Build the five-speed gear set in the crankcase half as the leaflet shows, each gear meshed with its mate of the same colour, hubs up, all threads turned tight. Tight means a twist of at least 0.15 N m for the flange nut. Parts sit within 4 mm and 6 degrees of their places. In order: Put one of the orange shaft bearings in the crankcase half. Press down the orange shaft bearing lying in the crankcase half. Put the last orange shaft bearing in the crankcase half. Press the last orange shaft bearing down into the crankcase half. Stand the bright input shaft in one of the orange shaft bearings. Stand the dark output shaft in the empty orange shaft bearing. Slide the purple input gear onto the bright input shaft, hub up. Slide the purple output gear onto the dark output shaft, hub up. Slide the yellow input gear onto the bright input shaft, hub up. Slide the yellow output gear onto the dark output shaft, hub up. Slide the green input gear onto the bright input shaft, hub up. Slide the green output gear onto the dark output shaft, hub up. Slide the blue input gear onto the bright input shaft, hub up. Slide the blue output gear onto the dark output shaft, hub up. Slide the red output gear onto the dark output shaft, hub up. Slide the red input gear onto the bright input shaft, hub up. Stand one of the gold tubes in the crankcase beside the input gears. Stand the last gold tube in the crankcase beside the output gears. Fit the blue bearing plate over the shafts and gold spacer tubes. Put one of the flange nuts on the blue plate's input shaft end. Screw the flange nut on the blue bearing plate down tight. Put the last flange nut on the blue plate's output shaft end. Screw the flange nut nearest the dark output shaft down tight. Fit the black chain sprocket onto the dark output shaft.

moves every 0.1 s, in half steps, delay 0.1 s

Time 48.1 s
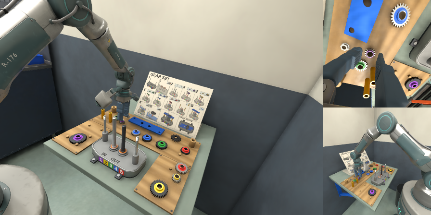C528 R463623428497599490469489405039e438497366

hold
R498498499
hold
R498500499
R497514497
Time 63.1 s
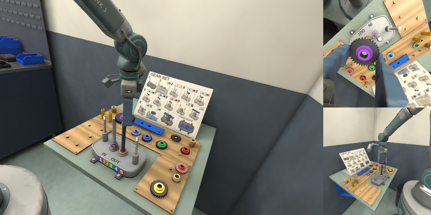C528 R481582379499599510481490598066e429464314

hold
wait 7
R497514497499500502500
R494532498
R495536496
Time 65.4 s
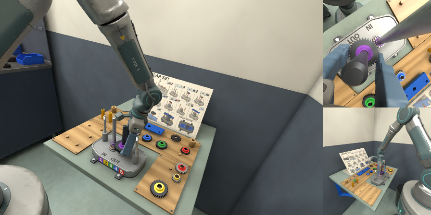C528 R480617378469595504481490598066e455481335

R497516497
hold
hold
hold
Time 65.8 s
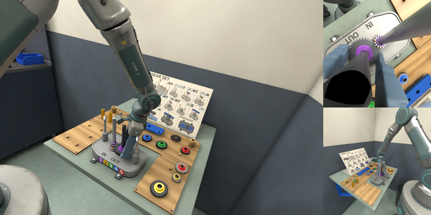C528 R480620378470595504481490598066e456483336

hold
R497498497500500500510
hold
hold
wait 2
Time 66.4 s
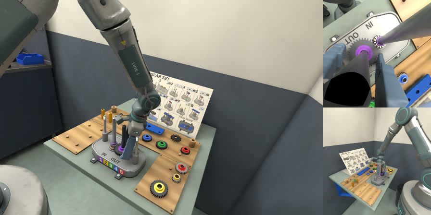C528 R480620378470595504481490598077e457483336

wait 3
R499496502
R499488504
R497462503
R497430500
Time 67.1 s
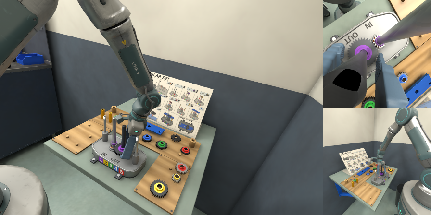C528 R480619379469595504481490598076e456483336

R498402499
R498388499
R501382498500498500500
R505386494500496500500
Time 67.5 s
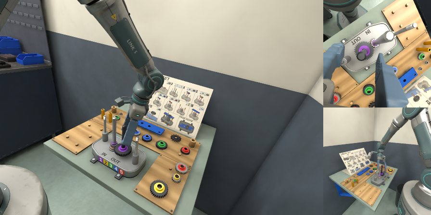C528 R480599379470595504481490598076e448475329

R524406484501486498500
R544432475501476496469
R560468468502468491500
R566498465504464490500
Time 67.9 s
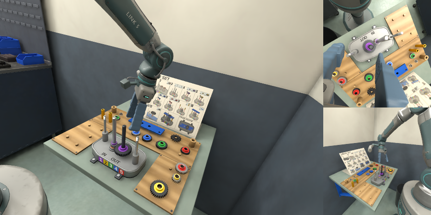C528 R486582376472596502469490595075e443470322

R567522460504462490500
R568534462505462491500
R568544462506462490500
R568550462506462490500
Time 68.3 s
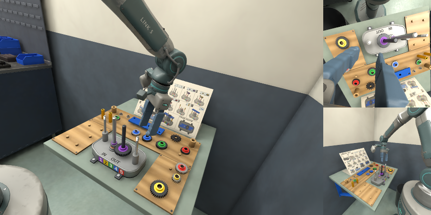C528 R500587369478598499445489583045e448473322

R568558462506462490500
R568562462508462491500
R567568463508462491500
R567572463508464491500
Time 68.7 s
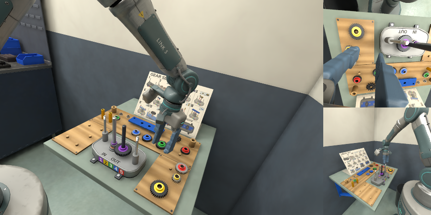C528 R515600361484599499424488564045e458478323

R567578463509464492500
R566580465509464492500
R553572470508470494500
R540556479507478495500
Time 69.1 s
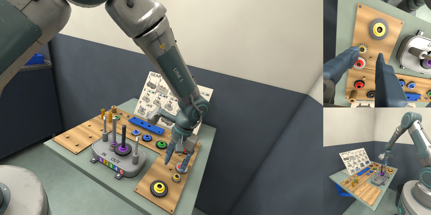C528 R528616354488599502410488542045e471486323

R520530486504488495500
R507510495
hold
hold
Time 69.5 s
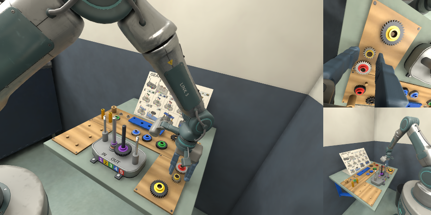C528 R532622352490599503407489534045e477491322

hold
R498514499
R498532499
R497538497
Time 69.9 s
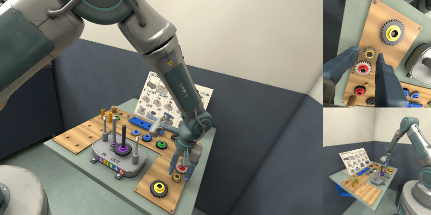C528 R532624352490599503407489534045e477491323

R498528499
R500512497
R501504496
hold
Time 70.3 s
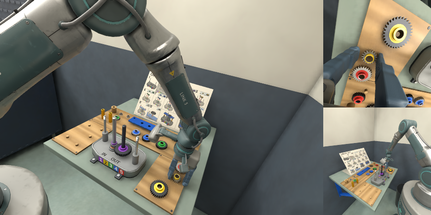C528 R533630352490599503407489534045e480495324

R500498497500500500476
hold
hold
hold
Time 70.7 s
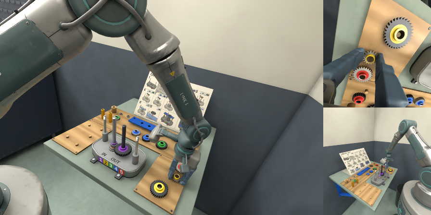C528 R533630352490599503407489534032e480495324

hold
hold
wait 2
R496464499
R494428500500498500500
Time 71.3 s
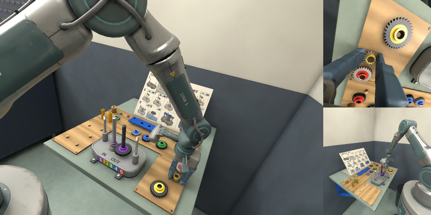C528 R533630352490599503407489534032e480495324

R485398502500496500500
R473392506500494500500
R458390511500492500500
R444396518500488500500
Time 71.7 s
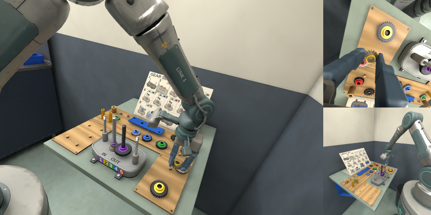C528 R530610353490599503406490532032e471486321

R431408521500484503500
R419420525500482503500
R410432527500480503500
R401440530499476502500
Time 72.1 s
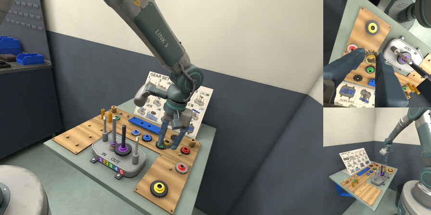C528 R516592358490599502403490521032e456475318

R396452531499476502500
R393462531502476501500
R392472533502474501500
R390476534500474503500
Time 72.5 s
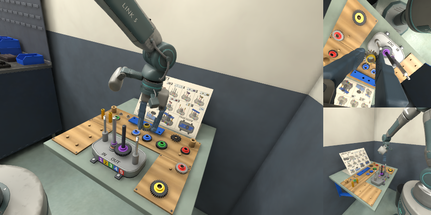C528 R495583364490599500401490504032e440468316

R387484534500474503500
R390492534500476503500
R403498529502478501500
R424502523500482503500
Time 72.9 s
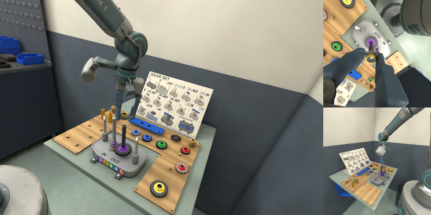C528 R473581371490599498401490487032e428464313

R457502513
R483500504
R498498499502500501500
hold
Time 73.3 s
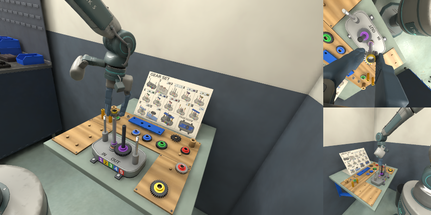C528 R466581374489599497403488481032e425464313

hold
hold
R496510499
R496520499
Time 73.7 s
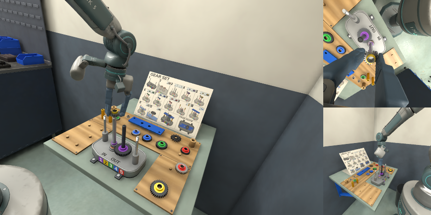C528 R466581374489599498403488481032e425464313

R498528499
R498528499498500499500
R500540497491498498500
R498550496481496494500
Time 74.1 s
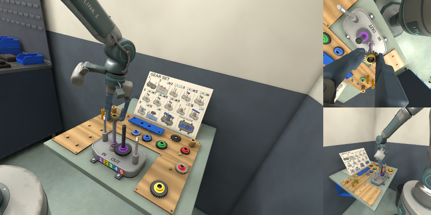C528 R466588374489599496403488481032e427465316

R498554496471496493500
R498552496467496492500
R498552496464496492500
R500554494467496492500
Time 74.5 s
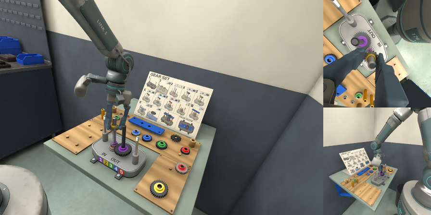C528 R466599373493597476403489480032e432469328

R497560495474498493500
R497562495483498495500
R498552496
R500538497497500500500
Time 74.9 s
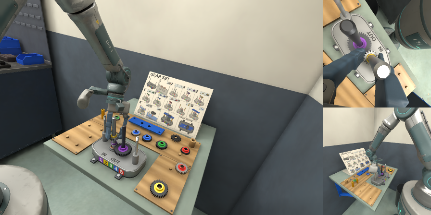C528 R466611373498592460403489480032e437478343

R497518497
hold
hold
R498498499
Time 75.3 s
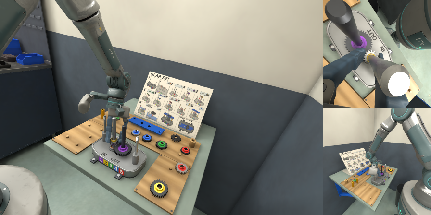C528 R466615373498591459403489481032e439481347

hold
hold
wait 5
R498498499500500500510
hold
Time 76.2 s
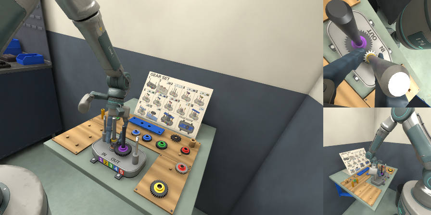C528 R466615373497591459403489481032e439481347

hold
hold
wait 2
R494498498
R493492496
